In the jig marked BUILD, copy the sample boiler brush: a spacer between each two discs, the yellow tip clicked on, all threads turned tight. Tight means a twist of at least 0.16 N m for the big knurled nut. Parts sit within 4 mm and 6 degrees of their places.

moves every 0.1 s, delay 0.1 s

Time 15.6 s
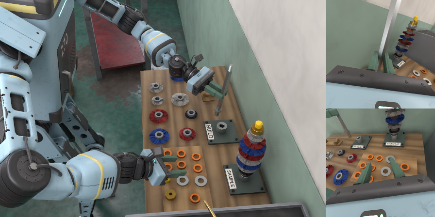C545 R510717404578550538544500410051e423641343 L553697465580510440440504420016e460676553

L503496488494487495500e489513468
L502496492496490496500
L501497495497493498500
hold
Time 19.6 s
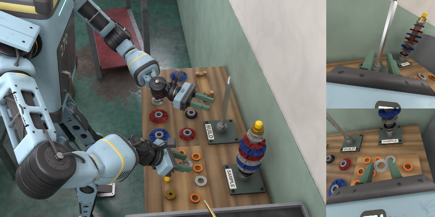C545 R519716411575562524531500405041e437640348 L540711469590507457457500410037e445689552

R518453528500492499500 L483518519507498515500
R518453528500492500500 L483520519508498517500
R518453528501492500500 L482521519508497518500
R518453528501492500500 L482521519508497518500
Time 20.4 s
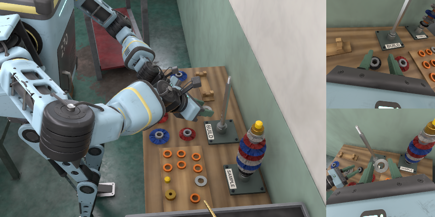C545 R534676436567561541552500415041e453613356 L525727485577556470464500407043e449683569

R520464532500492500500 L492509507502499507500
R523473535500493500500
R523484536500494500500
R517494529500496500500
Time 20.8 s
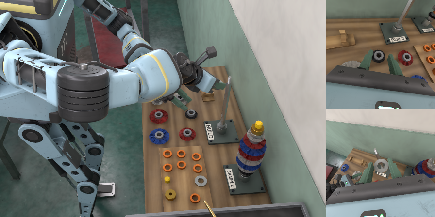C545 R543664450562562548561500421041e463601370 L522729487574561472465500406043e449682570

R511499517 L500500500
R505500507
hold
hold
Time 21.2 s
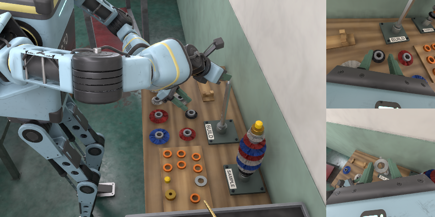C545 R546664455562562549562500422041e466600374 L522729487574561472465500406043e449682570

R500500500500499500500
hold
hold
R504501504
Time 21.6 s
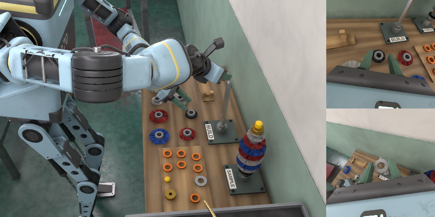C545 R546664455561562549563500422041e466600374 L522729487574561472465500406043e449682570

R510502508 L501501499
R516503513 L502502499
R519504515 L503502500
R513510511 L503503500
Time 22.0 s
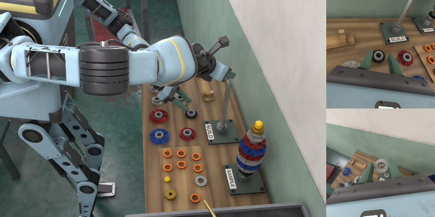C545 R552665460561562549563500422041e470600382 L523730487574561472465500406043e449682570

R506516506 L503504499
R502524501 L504505498
R500530499 L505506498
R500536499 L506506499
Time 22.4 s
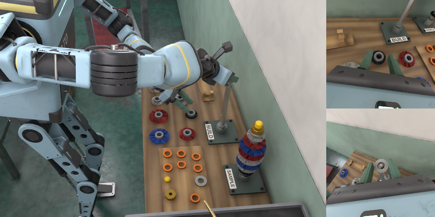C545 R554675461561562549563500422041e473608383 L525732486574561472465500406043e450682568

R500539500 L505506499
R500545500 L504506499
R499551500 L503506499
R499553500 L502505499
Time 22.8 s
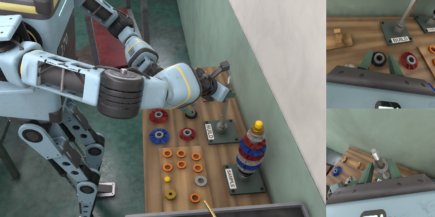C545 R554694461561562549563500422041e474625384 L527734486574561472465500406043e450683566

R499552500 L501505499501500500500
R499552500 L500505500
R499550499 L500505500
R499540500 L500504500
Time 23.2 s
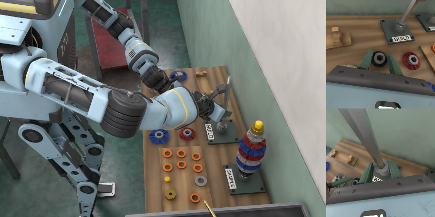C545 R554717461561561550563500422041e473643388 L527737485574562473465501406043e450683565

R499531499 L500503500
R499521500 L500502500
R500514499 L500502500
R499506500
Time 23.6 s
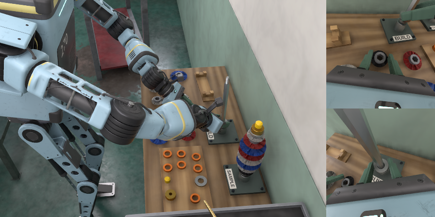C545 R554727461562561550563500422041e471651392 L527738485574562473465501406043e450683564

hold
R499501500
R499501500500500501510 L500500500500500500460
L500500500500500500460
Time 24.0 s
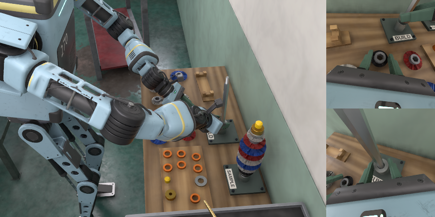C545 R554727461562561549563500422046e471651392 L527738485574562473465501406042e450683564

R500500500 L500500500500500500460
L500499500500500500490
R500499499 L501498500500500500490
R496497496 L501494500500500500490
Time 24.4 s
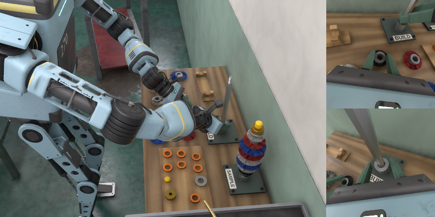C545 R553728461561562550563500422051e471651392 L527738485574562473465500406031e450683564

R489495490 L500487500
R477492482 L500474499
R467490475500499500500 L502462498500501500500
R459492472500497500500 L504454496500502500500
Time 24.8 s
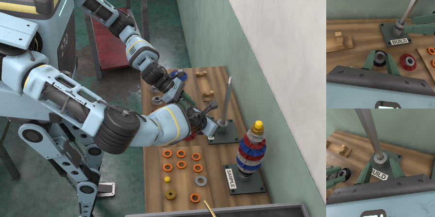C545 R544724454561562550563500422051e465650379 L528727485574561472465501407031e452680567

R454498473500495500491e467501456 L505451494500503500500
R451504474500493500500 L505449494500504500500
R450507475501492500500 L505448494500504501500
R450507476501492500500 L505449494500504500500
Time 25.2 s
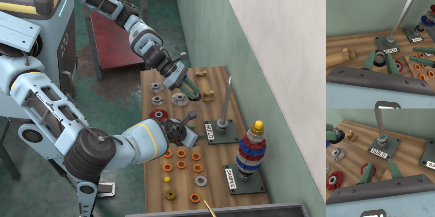C545 R524724443557561555570500428042e451651362 L530705483572562469460500408031e460671571

R449508475500492500500 L505449493500504500500
R453507477500493500500 L506449494500503500500
R459507480500494501500 L506449493500503500500
R470506486500495501500 L505450493500504500500
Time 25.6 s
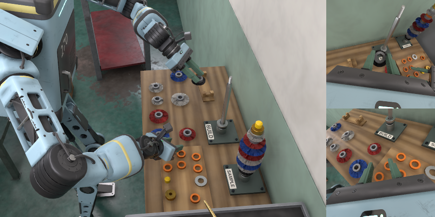C545 R504728433551562560577500436042e437649351 L532683480571562465455501411031e467660571

R482503491500497500500 L507451492499504500500e514477494
R492501496 L511458489499503500500e513480488
R497501499500499500500 L515468484500503500500
L520479478500503500500
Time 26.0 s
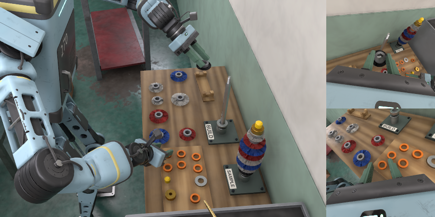C545 R498728431549561562579500438042e433648349 L536665475568562461450500413031e473651566

L522490476500502500500
L518497480500501500500
L512500487
L506500495
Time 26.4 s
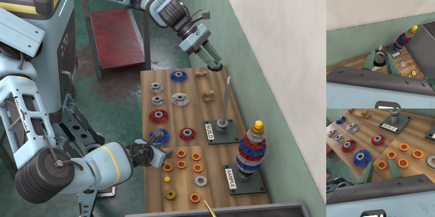C545 R499728430549562562579500438042e433648349 L544663466567562460449500414031e477647557

hold
hold
hold
L506501497500501500500
R501501500 L512501493
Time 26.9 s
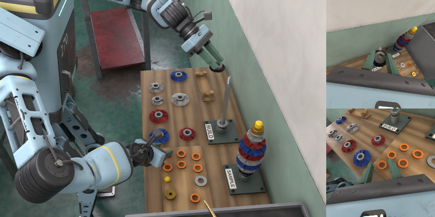C545 R499728430549562562579500438042e433648349 L544663466567562460449500414031e477647556

R501502501 L519501488
R501503502 L522503486
R501504502 L518507489
R502504503 L510511494
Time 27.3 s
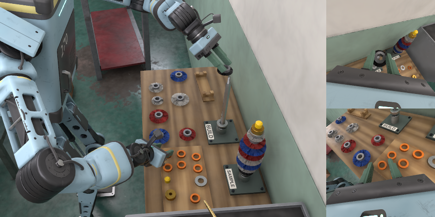C545 R499729431549562562579500438042e434649350 L553664461567562459448500415031e478645548

R502505504 L503520499
R502506504 L500528500
R502507503 L500534500
R503507503 L500537500
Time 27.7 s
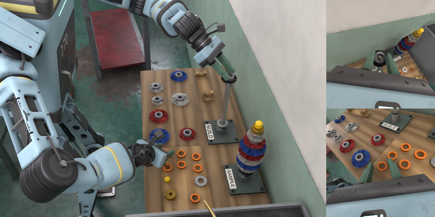C545 R500732432549562562579500438042e435651351 L554673460567562459448500415031e476650547

R502506503 L499543500
R501506502 L500550500
R501505501 L500553500
R501504501 L499552501
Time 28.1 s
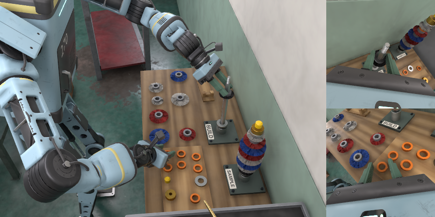C545 R501734433549562562579500438042e435654353 L554693460567562459448500415031e472659545

R500504501 L499551500
R500505500 L499550500
R500505500 L499542501
R500503500 L499531500
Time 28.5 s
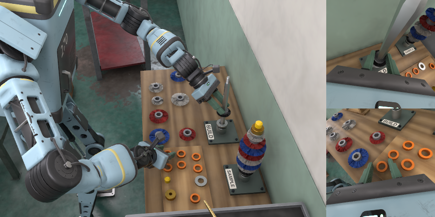C545 R501736434549562562579500438042e435655353 L554715460567562459448500415031e468666540

R500502500 L500521500
L499514500
L499507500
hold
